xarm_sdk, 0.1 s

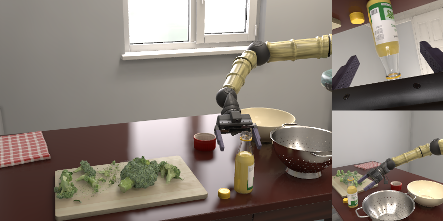R 664 221 125, 15 87 -47, -99 17 0, 110. Camera 1197 1292 617, -25 -92 -30, -96 26 -1
arm.set_servo_cartesian([663.7, 221.0, 125.1, 179.9, 62.1, -99.7])
arm.set_gripper_position(850)

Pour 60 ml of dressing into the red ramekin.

arm.set_servo_cartesian([664.3, 222.3, 124.2, 179.8, 62.1, -99.8])
